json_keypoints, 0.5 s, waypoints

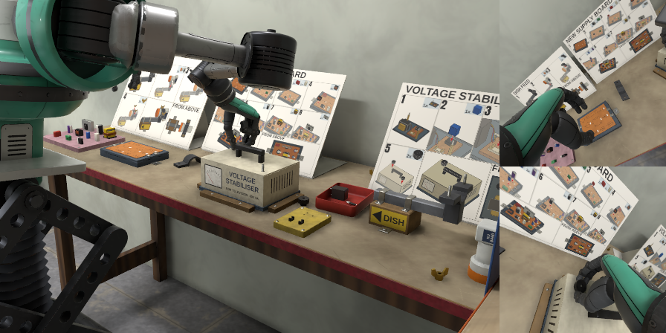R 554 -87 826, 1 1 -100, 95 -30 0, 17, tips 14 29 124, 24 62 125, 6 61 125, -10 40 58, -21 40 53. L 449 244 953, -1 0 -100, -100 1 1, 43, tips 15 -18 124, 24 -76 126, 6 -76 125, -10 -40 66, -22 -39 60. Base. Camera -419 -914 1192, 73 60 -32, 64 -77 1
{"right": {"points": [553.3, -88.4, 946.3, 536.3, -81.2, 826.2, 571.7, -92.5, 826.3], "thumb": [14.4, 29.4, 123.8], "index": [23.7, 61.7, 125.1], "middle": [6.3, 61.4, 124.7], "ring": [-9.5, 40.3, 58.2], "little": [-21.2, 40.0, 52.8]}, "left": {"points": [449.4, 243.8, 1072.6, 417.1, 244.1, 952.8, 480.3, 243.7, 952.4], "thumb": [14.9, -17.7, 124.5], "index": [24.0, -76.1, 125.6], "middle": [6.0, -75.9, 125.3], "ring": [-9.9, -39.8, 65.8], "little": [-21.6, -38.7, 59.5]}, "base": [0.0, 0.0, 0.000]}

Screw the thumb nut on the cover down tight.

{"right": {"points": [552.9, -85.9, 947.0, 552.3, -74.9, 827.0, 554.9, -97.2, 827.0], "thumb": [18.0, 52.6, 115.2], "index": [21.3, 48.1, 120.2], "middle": [5.7, 49.9, 119.5], "ring": [-10.5, 41.8, 56.7], "little": [-21.0, 40.6, 51.9]}, "left": {"points": [449.2, 244.1, 1072.6, 417.2, 244.4, 952.8, 480.0, 244.0, 952.4], "thumb": [15.0, -18.7, 124.5], "index": [23.9, -75.9, 125.5], "middle": [6.0, -76.0, 125.3], "ring": [-9.9, -39.5, 65.6], "little": [-21.4, -38.9, 58.9]}, "base": [0.0, 0.1, 0.000]}
